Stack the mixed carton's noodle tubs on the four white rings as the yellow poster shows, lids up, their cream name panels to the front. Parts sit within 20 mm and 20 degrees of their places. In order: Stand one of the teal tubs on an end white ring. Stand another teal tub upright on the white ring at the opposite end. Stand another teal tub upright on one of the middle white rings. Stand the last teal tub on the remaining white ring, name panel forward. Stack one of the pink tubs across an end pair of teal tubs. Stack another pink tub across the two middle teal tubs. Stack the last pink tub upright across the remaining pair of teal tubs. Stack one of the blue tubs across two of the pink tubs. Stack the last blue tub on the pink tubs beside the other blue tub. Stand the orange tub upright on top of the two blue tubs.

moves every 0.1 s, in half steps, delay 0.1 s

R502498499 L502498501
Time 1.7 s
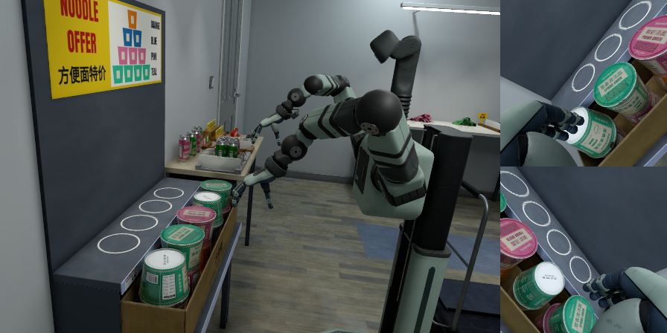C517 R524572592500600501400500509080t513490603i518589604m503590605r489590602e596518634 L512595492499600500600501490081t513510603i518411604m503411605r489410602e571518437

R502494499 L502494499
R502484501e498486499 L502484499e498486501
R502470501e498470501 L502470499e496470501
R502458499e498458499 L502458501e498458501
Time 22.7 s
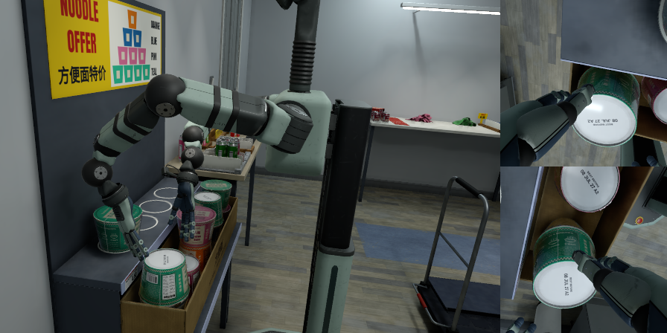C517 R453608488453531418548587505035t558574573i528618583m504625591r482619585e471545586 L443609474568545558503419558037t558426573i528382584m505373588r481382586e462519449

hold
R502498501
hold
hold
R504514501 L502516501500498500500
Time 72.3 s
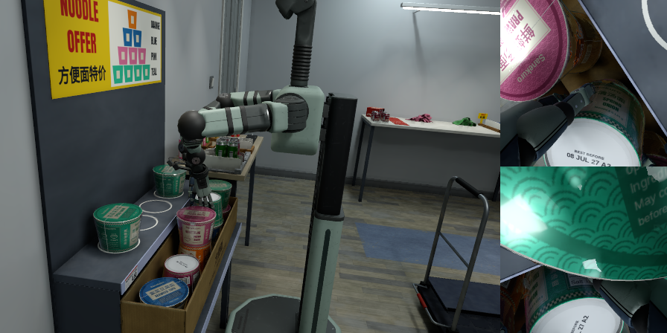C517 R461630597534546418523581554033t558574573i527613589m504626589r482613591e480547656 L464630591499558581470422555031t557426573i527388590m505375591r482387591e467546511

R504476495r501497502 L500476506t497498499
R506472494 L502472507r501504503
R504476493r500497502 L502478507t499500500r501505504
L500486506t498499499
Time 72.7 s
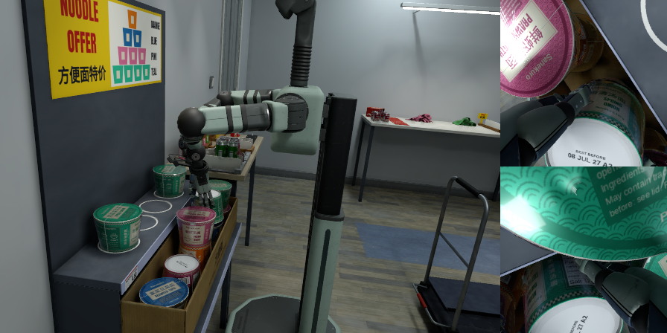C517 R461626597534546418523581555030t557575573i528612590m504624591r482612591e480545658 L465626591499558581470422555029t554424572i527389590m505376592r482388591e467544511

Lt497498499
Rm501497503r501496503 Lr501504503
Lt497498499
hold
Rr500496503 Lr502504503
hold
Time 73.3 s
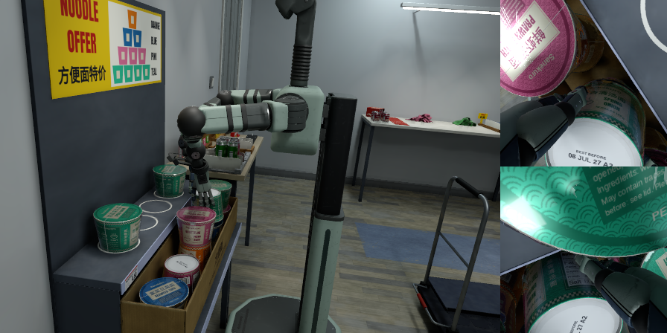C517 R461625597534546418523581555030t557575573i528611590m505624591r483612591e480544658 L464625591499558581470422555027t551422571i527389590m505377592r482389592e467543511

hold
Ri498495504 Lr501504503
hold
Rm500497502r501497502
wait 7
R504474493 L500476508e501498496
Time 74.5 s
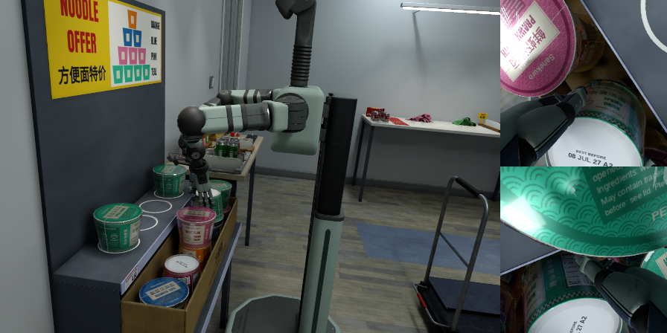C517 R461625597534546418523581555029t557575573i528611590m505623591r483611592e480544658 L464625591499558581470422555026t551422571i527389590m505376592r482389592e467543511

R504450493 L500452508
R504426493497500503500 L500426506503500503500
R501410490496502505500 L499410504504500507500
R494408486496504513500m501498502e509460524 L490410499503502518500
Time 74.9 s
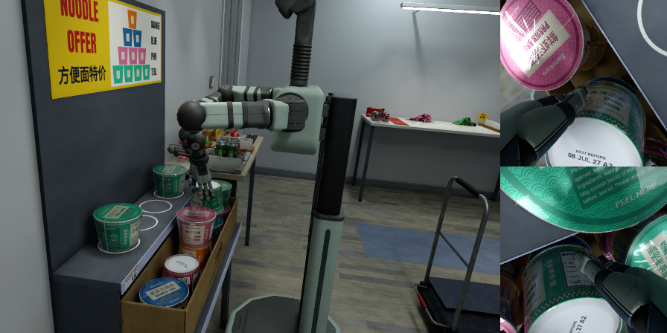C517 R461615597533547418522581555029t557575573i528611590m505623591r483611592e480539660 L464615591499558581471422555026t551422571i527389590m505376592r482389592e467539509

R487414479495506524500 L480418492503506526500
R480418475494508532500 L472424487502508534500
R477420472496510534500 L469426484503508537500e516460474
R476418470495510536500 L468424482503510539500e519464472
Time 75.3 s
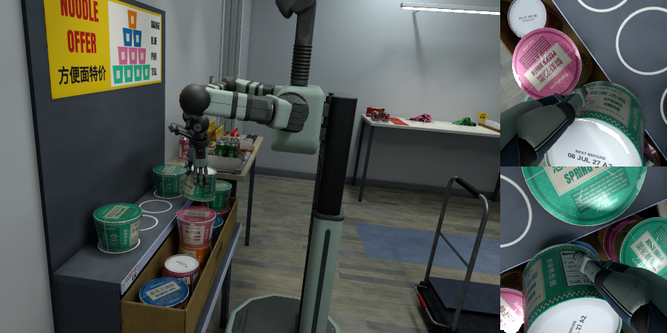C517 R457598594520551416508584553030t557575573i528611590m505623591r483611592e483529666 L459598587492558581489418557026t551422571i527389590m505376592r482388592e469527505

R475418465495510536500 L467422479503510539500
R472430462495508536500 L465434477503510539500r502504503
R472450460495508536500 L465456472503508539500
R472484456495508536500 L463488470503508539500
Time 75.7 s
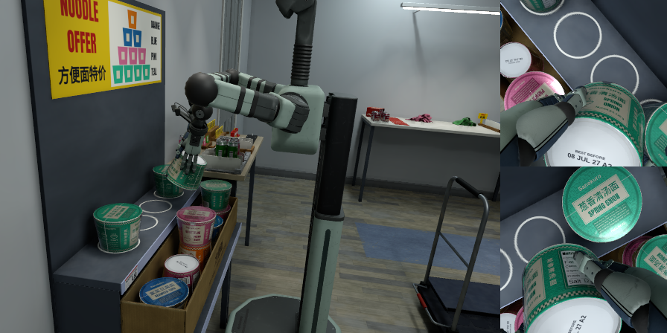C517 R449583588500554416489584553030t557575573i528612590m505623591r483611592e485521668 L452584582482554582515419557026t551422571i527389590m505376592r482388591e474519499

R473512452495508536500 L464514468501510538500i500505503
R479528452495506536500 L471528466503508539500
R486532452495504538500 L476532468505508539500
R492532451495504538500 L487534469505508539500
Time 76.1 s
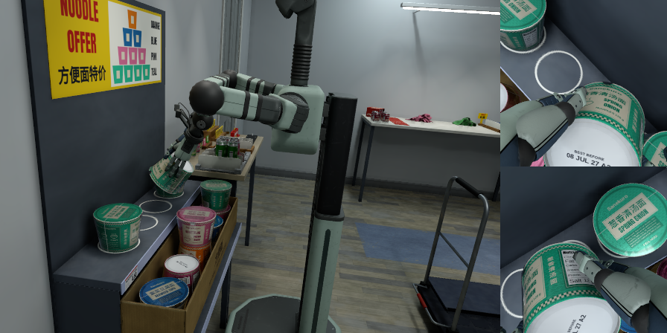C517 R443587580482551416470579554030t557575573i528612590m505624591r483611592e483522663 L444588573473549583539427556026t551422571i528389590m505376592r482388591e478523490

R500532452496504539500e484540464 L492532470505506539500
R506530454496504539500i498494505e485544462 L499530475505506539500
R509530457497502537500 L503530478505506539500e571582440
R512528462496500534500i498493505 L504526480505506537500i499505504m500499499e574580450
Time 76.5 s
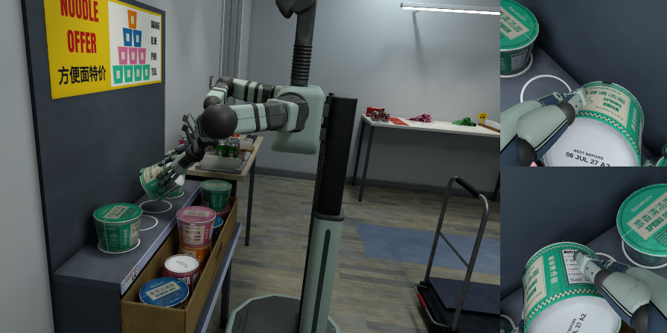C517 R441593573467545417453569556031t557575573i528613589m505624591r483611592e479529656 L441595566465541584558438554027t551422571i528389590m505376591r482387590e488536478

R515526465496500532500 L505524483506506535500e562570467
R515526465496500534500 L505522485506506535500e544566486
R515528465496500534500r501497502 L505526483505504537500e528562498
R516532467498500535500 L505530483505506539500e516560509
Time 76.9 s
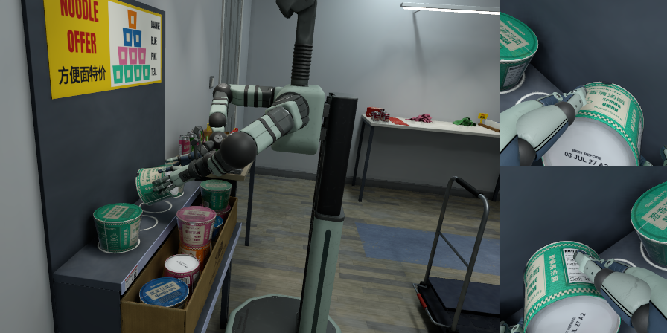C517 R442600566454535418437552557031t557575573i528613589m505624590r483611592e477536648 L442602559457529585573456552027t551422571i527388589m505375590r482386589e501551470

R516536467497500537500r501498502 L507534483505506539500r502507505
R516540469497500537500 L509536484505506539500
R515540471499500537500 L507538485505506539500
R513540472498500535500 L505540489503506537500i500504503
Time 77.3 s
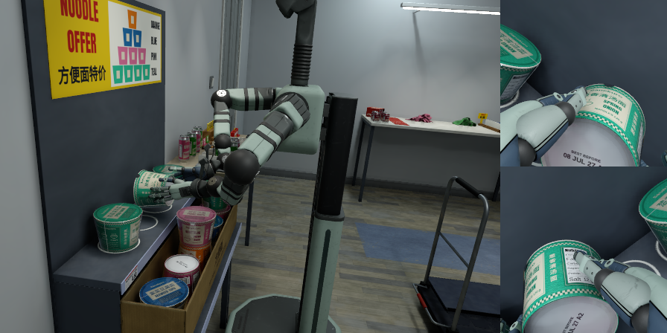C517 R444609560445522419427534559031t557575573i528613589m505624591r483610593e477541633 L442610553452516586583477550027t551422571i527389590m505375591r482387590e504563472

R509540478498498527500 L506542495502506528500
R507540485497498516500i498493506 L506540502503504518500
R505536491498498508500 L504538507i499504503
R504530493 L505532512
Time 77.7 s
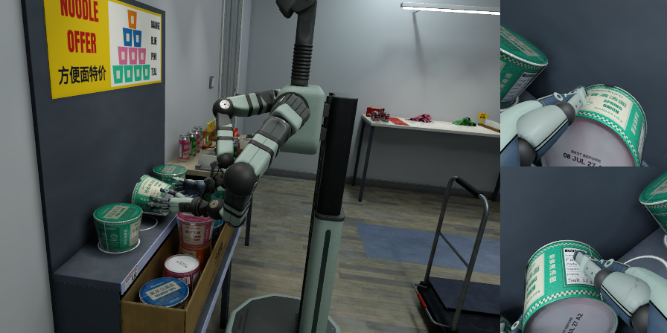C517 R445617557442513420423521560030t557575573i528612589m505624591r483610593e481548618 L443618550451507587587491549027t551422571i528389590m505375591r482387590e503573478

R504520495 L503520511
R504510495i499494504m501498502r501500500 L503510509i499503503r501505504
R504504499i499499500m501500500r500503497 L503502505t503502501i500499499m500499498r501500500
R505502506t501499500i499505496m499502498r498507493 L502500501t506504502i500495495m500498498r499495496
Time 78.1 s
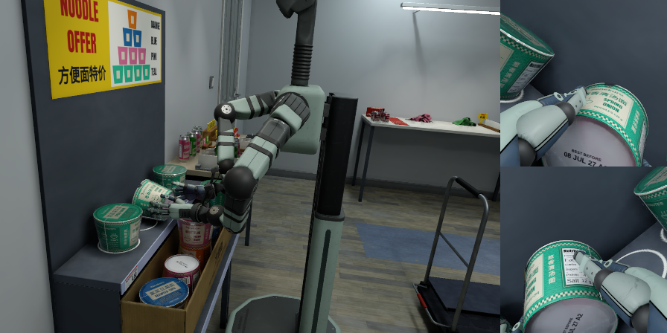C517 R445621557441512420423520560030t557575573i529612590m506624591r483611592e483552615 L443623550451506587587492549027t551422571i528388590m505375591r483387590e503576481

R503500511i500507494m499503497r498508492 L500498494t506504502i500493494m500498497r499494494
R502496513i500506494 L499496491t505503501r498494494
R503496511i500502497 L500494492r499497497
R503496509 L502496494t501501500
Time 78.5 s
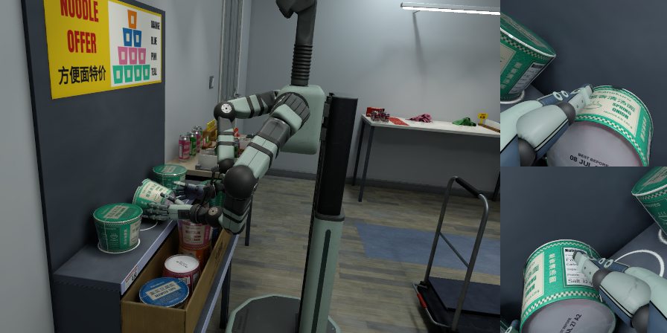C517 R446622559442512419422521559035t557574573i528618585m505626588r482619585e482551615 L443623549452506588587491548035t557426573i528381584m505375591r481381584e503575480

hold
L502498501
hold
hold
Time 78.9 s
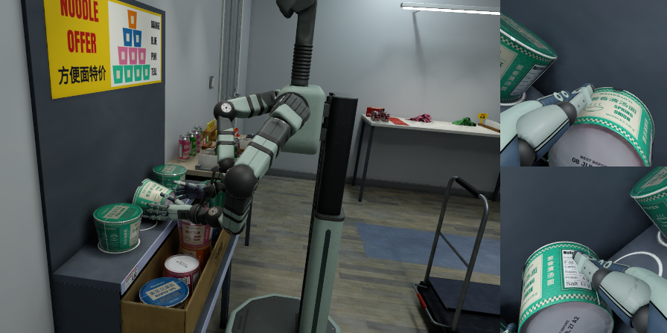C517 R446621560442512419422521559035t557574573i528616586m505627588r482619584e482550615 L443623548453506588587491548035t558426572i528381584m505376591r481380584e504575479

hold
hold
R501498502 L503496503
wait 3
R500494506498500493500 L498494499498502493500
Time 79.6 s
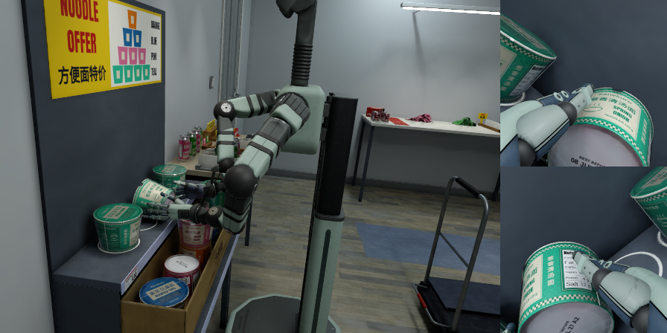C517 R446621560442512419422521559035t557574573i528616586m505627588r482619584e482550615 L443623548453506588587491548035t558426572i528381584m505376591r481380584e504575479

R499490510498500487500 L495488496498504485500
R495484511498502480500 L494480494499508475500
R492478512499502475500 L492474491499508468500
R490476512499500470500 L490472491498508466500
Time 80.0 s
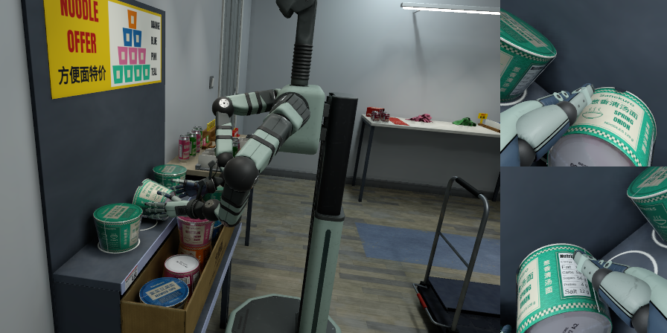C517 R445619561443517420426531559035t557574573i528616586m505627588r482619584e480547620 L441620547457513590587480544035t558426572i528381584m505376591r481380584e503568475

R490476512499500470500 L490474493499510464500
R489478507498502472500 L489478495500510465500
R486482504498502472500 L489480495500508465500
R484484504498502472500 L487482496499508464500
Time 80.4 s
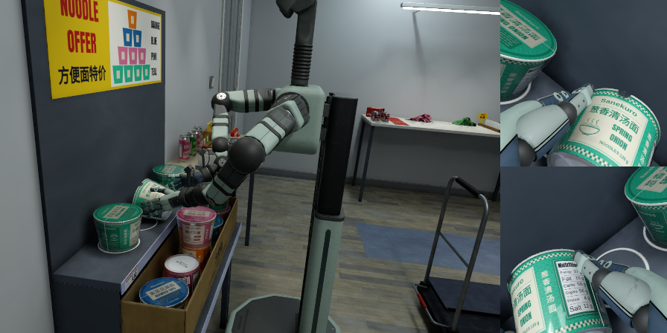C517 R442615563447528420435547559035t557574573i528616586m505627588r482619584e477544635 L438616545468522592582457539035t558426572i528381584m505376591r481380584e506553468

R484484505498502472500 L485482495499508462500
R484484505499502470500 L484484497499508462500
R484486505499500470500 L484486497500508465500e486486504
R484486505498500472500 L482486497500508465500
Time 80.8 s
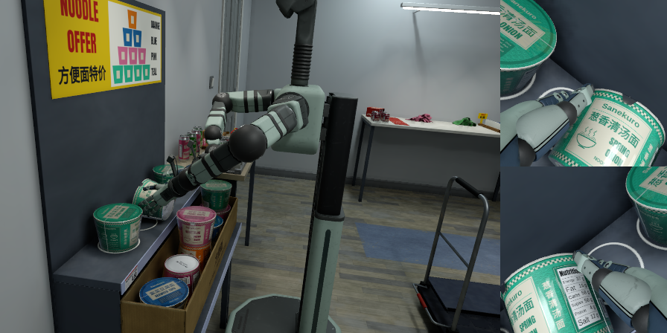C517 R438612564454538420447561560035t557574573i528616586m505627588r482619584e478545643 L435612544480529594569437535035t558426572i528381584m505376591r481380584e506545466

R484486504498502472500 L480486496501506463500
R482486503498502472500 L480486498501506463500
R482488505499502470500 L480490498503506463500
R481488507499502470500 L478490497503506463500
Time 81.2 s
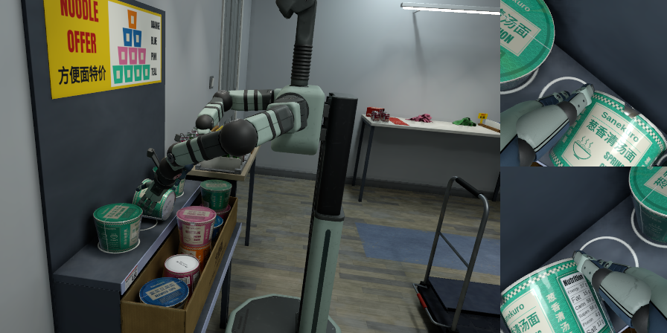C517 R434610564462546420462571559035t557574573i528616586m505627588r482619584e477543644 L430610544493531595551420530035t558426572i528381584m505376591r481380584e501543469

R482490505498500472500 L475490499501504463500
R480494504496500474500 L476492503500504465500
R477498506494500473500 L477494506499504464500
R477500506490498472500 L476494509494502465500
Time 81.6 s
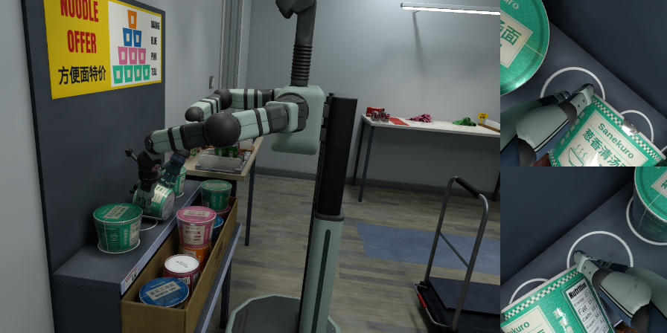C517 R430609565471551419479579558035t557574573i528616586m505627588r482619584e477541643 L425608543504530595528408528035t558426572i528381584m505376591r481380584e490540476

R477504506487498473500 L476496511494500467500
R480504502488498478500 L479498514492498470500
R486504498491498483500i501504496m500498502r500497504 L484498518495498475500i500498498m500496495r500501501
R493502489493500488500i500501499m500495505r501493507 L494496521496500484500i500501501m500499498r501504504
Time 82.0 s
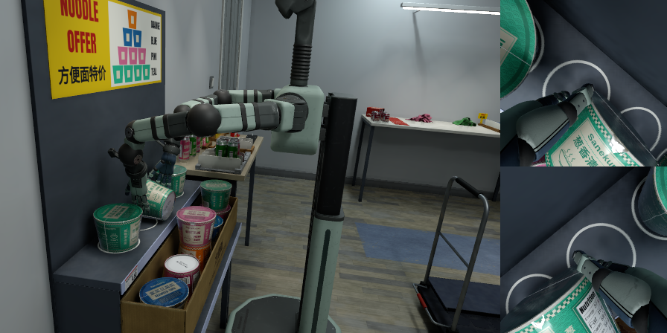C517 R425610566482549415494586550035t557574573i528616586m505627588r482619584e477542640 L420608546512533594506406533035t558426572i528381584m505376591r481380584e477537489

R497500482497500495500i500498502m500492508r501490509 L502496521i499504504m500502502r501507507
R501498482i499494505m500489509r502487510 L507498519i499507507m500505504r501510508
R502496486i501504495m500484510r502485509 L505498516i499508507m500494494r501513509
Rm500501499r500500499 Li500499499r500499499
